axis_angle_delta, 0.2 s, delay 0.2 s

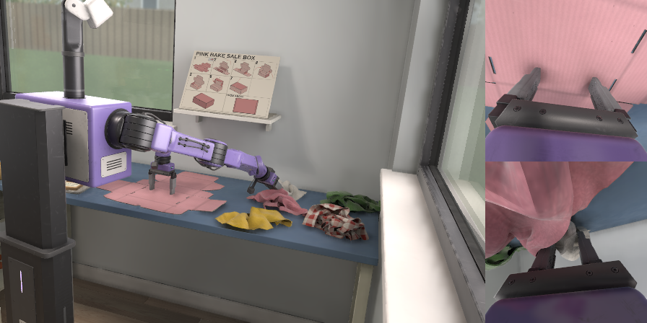R 801 -405 44, 76 -19 -62, 24 97 -1, 44. L 531 22 15, 0 0 -100, -9 100 0, 94. Base. Camera -895 -1071 629, 87 43 -25, 46 -89 7

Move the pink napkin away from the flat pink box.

right position: -4.6 1.5 5.2; rotation: 0.24 0.97 -0.04 8.2; gripper: 5.2
left position: 0.0 0.0 -0.7; rotation: -0.99 0.11 -0.13 0.3
base: 0.0 0.0 0.0
